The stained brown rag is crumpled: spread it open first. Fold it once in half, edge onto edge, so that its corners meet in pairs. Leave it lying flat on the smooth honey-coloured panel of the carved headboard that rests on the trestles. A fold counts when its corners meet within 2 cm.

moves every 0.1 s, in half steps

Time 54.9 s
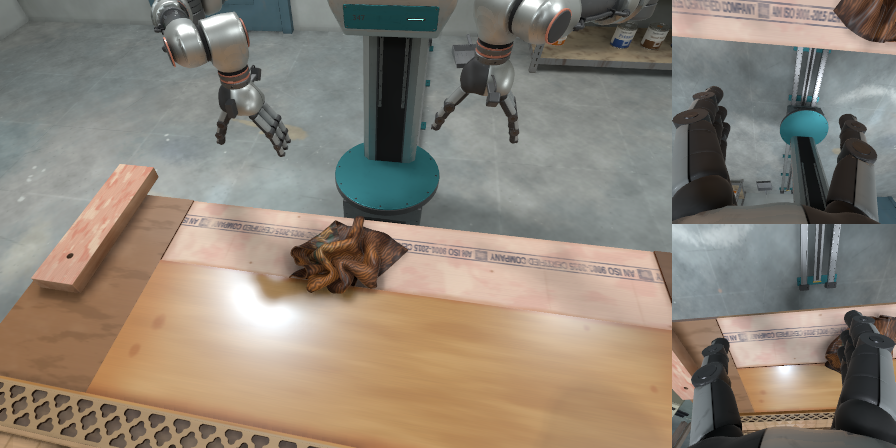C549 R441645442500600500598500480126t500425645i523574647m500574647r477574647e399598513 L558632428500600500402500520126t500576645i523426647m500426647r477426647e631586467

hold
B503500500
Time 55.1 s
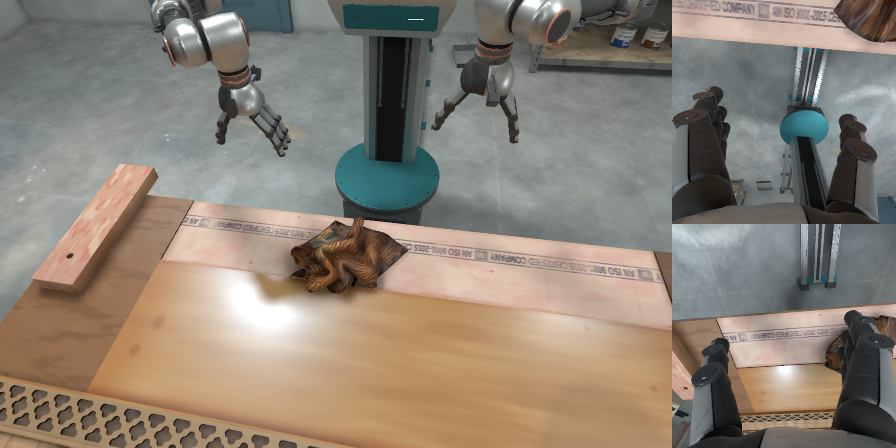C549 R441645442500600500598500480126t500425645i523574647m500574647r477574647e399598513 L558632428500600500402500520126t500576645i523426647m500426647r477426647e631586467

B511500500
B521500500
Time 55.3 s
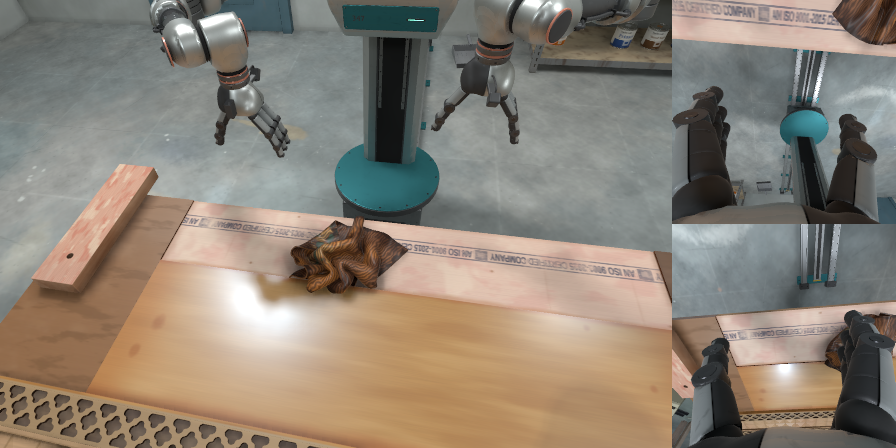C549 R440645440500600500598500480126t500425645i523574647m500574647r477574647e398598511 L558632426500600500402500520126t500576645i523426647m500426647r477426647e630586465

B532500500
B542500500
